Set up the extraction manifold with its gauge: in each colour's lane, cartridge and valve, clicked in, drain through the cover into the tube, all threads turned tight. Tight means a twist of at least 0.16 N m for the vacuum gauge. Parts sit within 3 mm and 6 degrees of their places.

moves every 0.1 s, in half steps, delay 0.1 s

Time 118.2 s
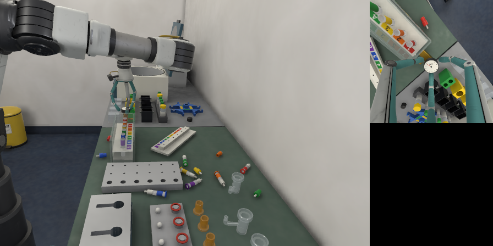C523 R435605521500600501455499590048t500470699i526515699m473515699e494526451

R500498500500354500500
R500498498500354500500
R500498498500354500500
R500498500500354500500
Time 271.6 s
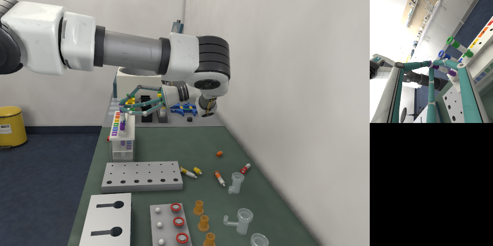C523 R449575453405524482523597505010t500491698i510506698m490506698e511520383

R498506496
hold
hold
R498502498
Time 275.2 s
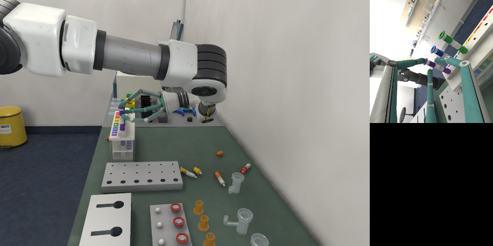C523 R450580453405524482523597505032t500475699i519507699m481508699e510523384

R498486498t500502500m500502500
hold
hold
hold
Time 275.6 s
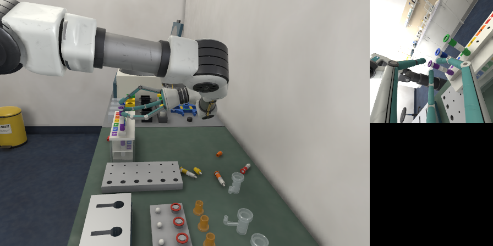C523 R450578453405524482523597505034t500476699i520511699m480511699e510521384

R516488499
R534478503
R546462506498500498500
R546452506494502495500t500501500
R544462506483506488500t500503500i494497499m505497499
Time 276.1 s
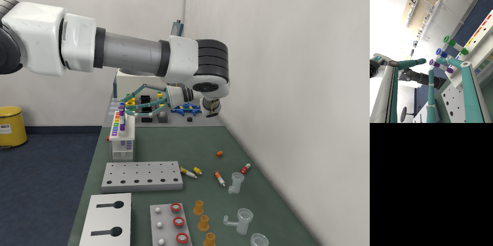C523 R454575454405524482523597505033t500477699i520511699m480511699e510521384

R544480506470512479500t500501500i499500500m500500501
R554504507453520468500i501501500m499501500
R561518510442528459500
R573528513430538451500
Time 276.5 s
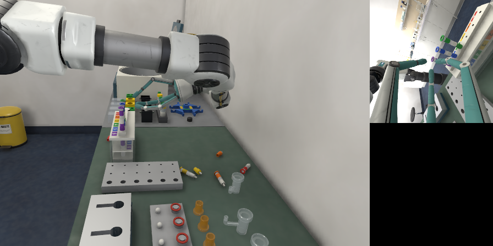C523 R462571456406530483531595492029t500478699i517510699m482510699e511518384

R579534513423546447500
R585536514421556445500
R585538514423562445500
R585538514427570445500
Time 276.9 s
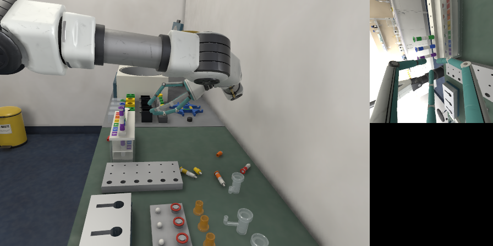C523 R477579459416552488548564440032t500478699i519511699m480511699e511517384

R585538514431574445500
R585538514434580448500
R585538514440584448500
R583538514446588451500
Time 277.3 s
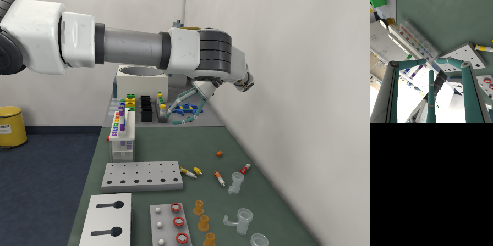C523 R492586462430571493532522408032t500478699i519511699m480511699e511515384

R583538516452592451500
R581540515458598454500
R581540515464600457500
R581540513470604459500
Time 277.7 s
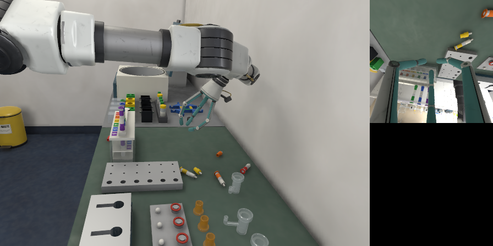C523 R510596466454589500473486405032t500478699i519511699m480511699e511513383

R583540514478606460500
R583542514484608460500
R581542513491606463500
R575540515497602466500
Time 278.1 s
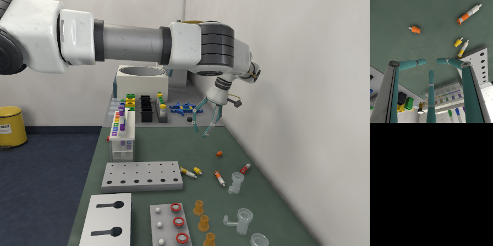C523 R527604470479598506419486443032t500478699i519511699m480511699e512512382

R569540512503594470500
R555542511506580476500
R544548506508562481500
R526550502505538488500
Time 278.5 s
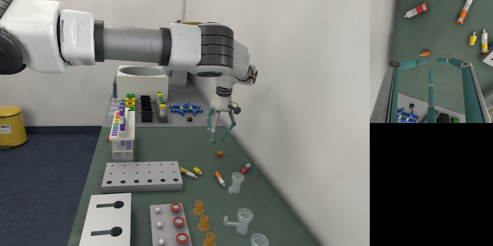C523 R541612473502599511400503496032t500478699i519511699m480511699e511513382

R512548501503520494500
R502530498
hold
R496500496
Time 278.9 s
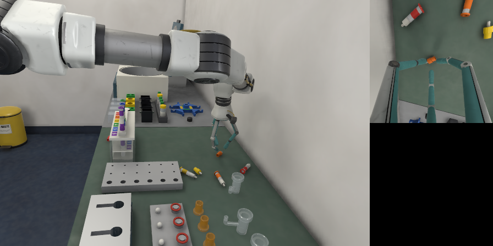C523 R546621474509599512401507514032t500478699i519511699m480511699e511517384

hold
hold
R498498498
hold
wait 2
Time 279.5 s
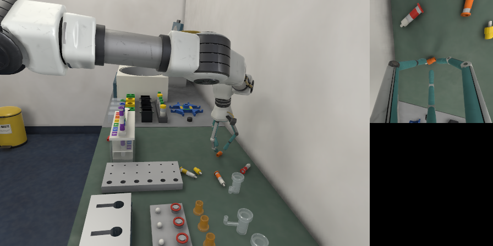C523 R545621473509599512401508514032t500478699i519511699m480511699e511517384

R498512498502500498500
R498528498
R498540498
R498536498
R498524498
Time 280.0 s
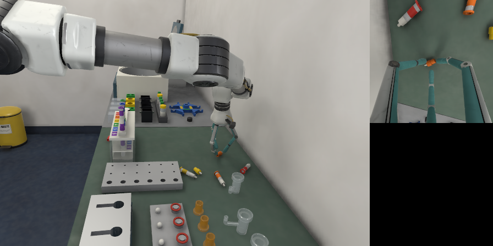C523 R546625474510599513401508514032t500478699i519511699m480511699e510519385

hold
hold
hold
Rt500504500i496497500m504498500
Rt500510500i491495500m509495500
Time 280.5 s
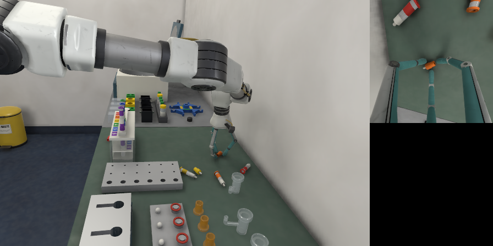C523 R546629474510599513401508514032t500478699i519511699m480511699e510521386

Rt500511500i490494500m509494500
Rt500501500i498499500m501499500
Rt500504498i493496497m507495497
Rt500510495i487492493m515491493
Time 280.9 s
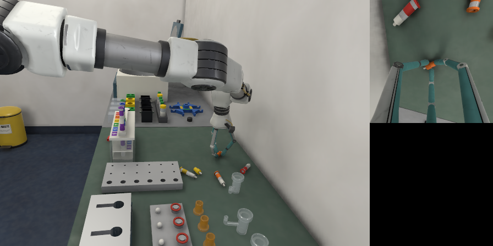C523 R546629474510599513401508514018t500485700i513507700m486509700e510521386

Rt500514495i484490493m518489493
Ri485491494m517490493
Rt500512496i486492494m516489493
hold
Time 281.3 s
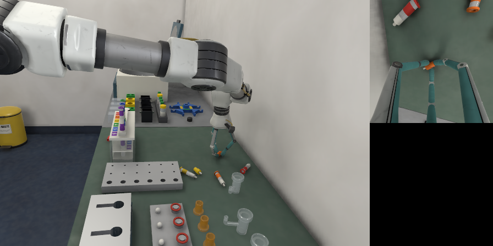C523 R546629474510599513401508514014t500486698i511506698m488508699e510521386

hold
R494472497
R490450499500500504500
R470432503501506514500
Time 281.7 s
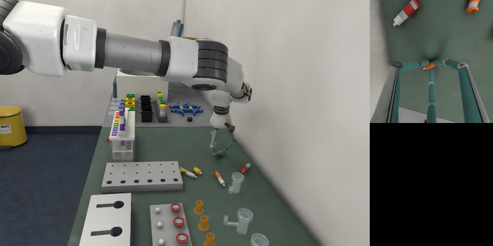C523 R545627474510599513401508514014t500486698i511506698m488508699e510521386

R441432509501514528500
R408436516500524544500m515488493
R384442520497532556500
R369446522492534564500
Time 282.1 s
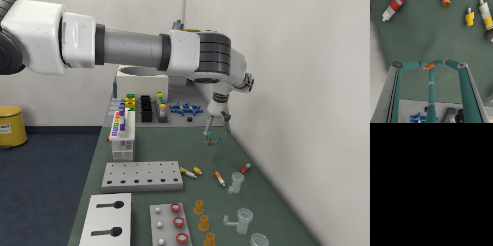C523 R534616476493599513403490523014t500486698i510506698m488507699e511516384

R363450524490534567500
R363450526486534567500
R361452523482532569500e479552536
R361452523478530568500
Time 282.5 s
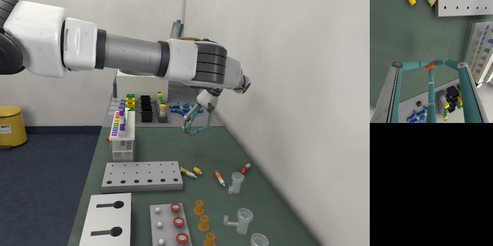C523 R508608480458590512421458544014t500486698i510506698m488507699e509521387

R361452523476528566500
R361454523472524566500
R361454523468522565500
R359456525466520565500i487493495m515487493
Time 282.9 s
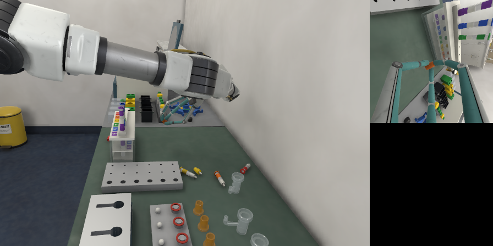C523 R485600484431572509447441561014t500486698i510506698m488507699e506529393

R357456523464516565500
R361460522462512563500
R372462520464508559500
R392472516470506547500
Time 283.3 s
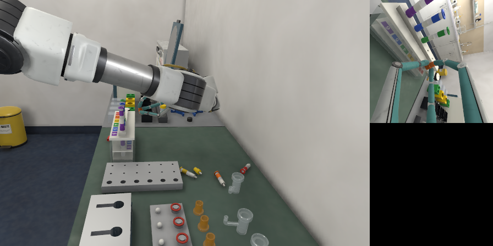C523 R457589489408538504480443580014t500486698i510506698m487507699e500541399

R415486512475504536500
R445506505484502523500
R468524501491500513500i488492495
R486524499497500506500
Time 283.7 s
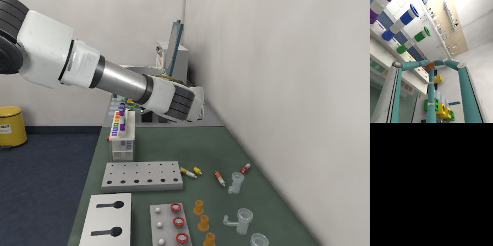C523 R443587492402519502493452588014t500486698i510506698m487507699e494550404

hold
hold
hold
hold
hold
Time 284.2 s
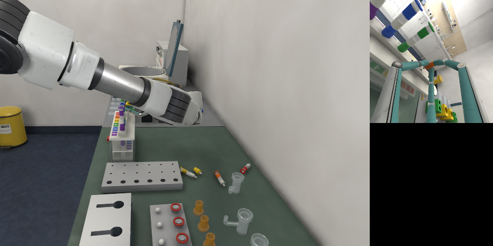C523 R442590492401517502494453588014t500486698i510506698m487507699e491553405

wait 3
R498498496502500498500t499512496i489492496m516487492
R498502496505498494500
R498506498507498495500
R496508498
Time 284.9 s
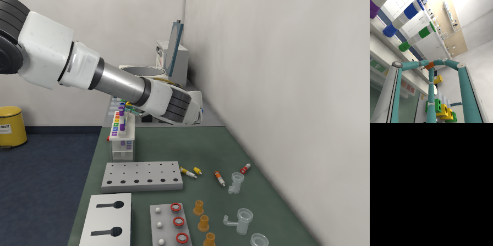C523 R442590492402518502493452588014t500486698i510506698m488507698e491552405

R496510498
R496510496
R498510496
R496508496
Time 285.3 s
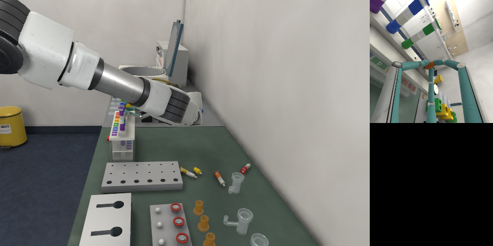C523 R442593492402519502492450586014t500486698i511505698m488507698e491553406

hold
hold
R498496496
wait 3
Rt500508498i494496498m509492496
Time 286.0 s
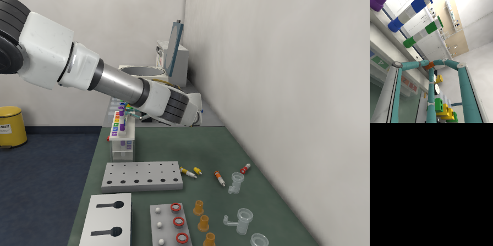C523 R442594492402519502492450586014t500486698i511505698m488507698e490554406

Rt500501500i499499500m502499500
Rt500499500i501500500m499500500
Rt500499500i501501500m499500500
Rt500498499i502501499m498500499
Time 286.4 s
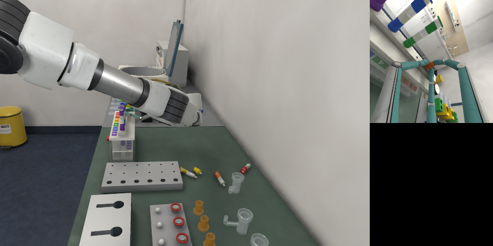C523 R442594492402519502492450586017t500484699i512506699m487508699e490554406

Ri502501500m498501500
Rt500497500i503502500m497502500
Ri504503500
R504494496t500498501i504503501
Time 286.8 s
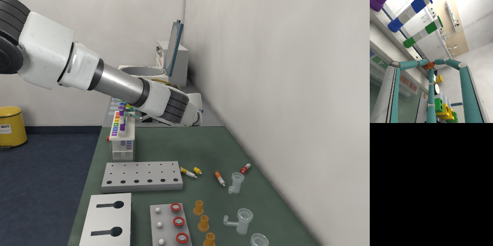C523 R442594492402519502492450586024t500481698i514508699m483509699e490554406

R522488496t500498501i503502501m499501501
R541476494502500498500t500498501i503502501m498501501
R547456492504500496500
R545448488513498493500t500499500m499501500
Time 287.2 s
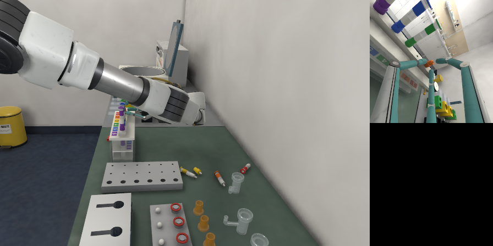C523 R447592492402520502492450586030t500479699i519511699m481510700e490553407

R540460482525492486500
R541482472542484478500
R550502460561476469500
R559512451576466463500
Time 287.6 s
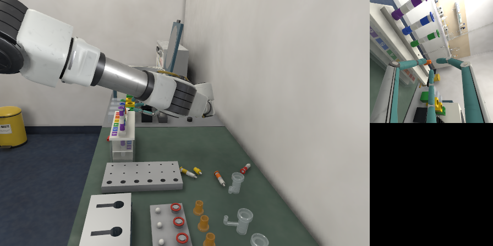C523 R455587489404529501482437576032t500478699i519511700m481511700e495547405

R567516444586456458500
R570518440590446456500
R572520438591438454500
R572522438586430456500
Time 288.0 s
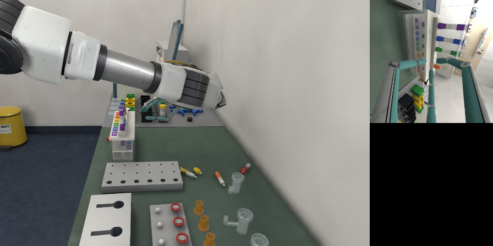C523 R465591481413549498454419536032t500478699i519511700m481511700e502538397

R572522438582424455500
R572522440576418457500
R572522440570412458500
R572522440564406458500
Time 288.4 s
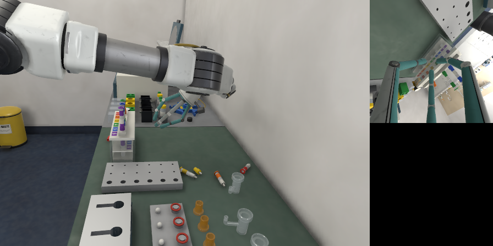C523 R482598470434575494432437462032t500478699i519511700m481511700e508525389

R570524438556402459500
R570524438550398460500
R568526440542396462500
R570526440536392463500
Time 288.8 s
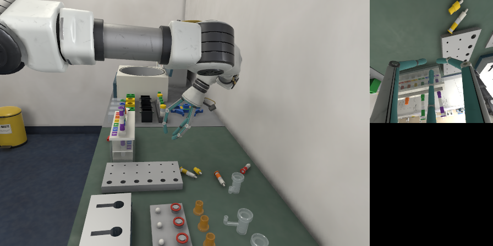C523 R494603461456589490454468417032t500478699i519511700m481511700e512511382

R568526440527390464500
R568526440519390464500
R563526444511394467500
R557528451505406470500
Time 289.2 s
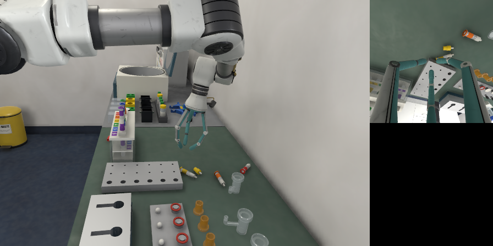C523 R510610449488599488519491402032t500478699i519511700m481511700e512499377

R546532460500422476500
R533540469498444482500
R518546480497466488500
R507544491
